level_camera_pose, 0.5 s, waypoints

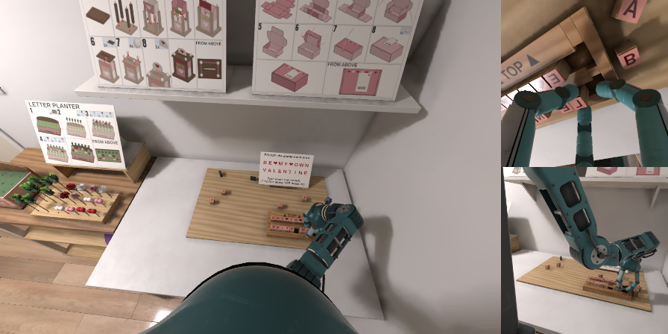R 252 789 315, -13 99 -6, 42 0 -91, 25, tips 0 -18 152, 22 13 152, -17 10 153. Base. Camera 844, 0 76 64, 100 0 0
R563697329487599494542500409025t500500500i500500500m500500500 B500500500

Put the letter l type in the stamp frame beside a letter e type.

R560697329487599494542500409010t500506498m507496497
